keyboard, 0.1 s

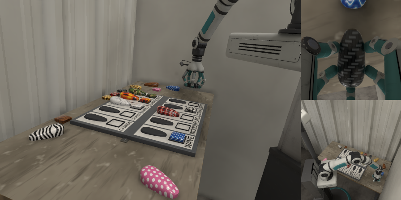R 295 267 1225, 0 100 0, 100 0 3, 62, tips 0 -41 147, 41 -11 146, 19 26 144, -26 35 147, -30 -10 144. Base. Camera 330, 3 31 95, 100 -9 0

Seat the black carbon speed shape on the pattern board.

> a18 r1 s20 q7 x15 little -1 1 1
